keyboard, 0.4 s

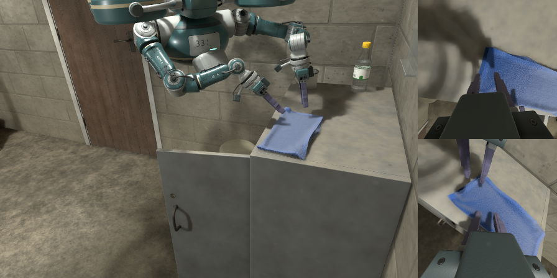R 234 475 1037, 69 71 -15, 7 -27 -96, 28. L 338 474 1087, 16 98 -11, -10 -9 -99, 31. Camera 1435, -3 49 87, 100 7 0

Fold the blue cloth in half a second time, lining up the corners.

R> d6 w10 i2 e1 l1 z4 L> d3 s2 i1 e2
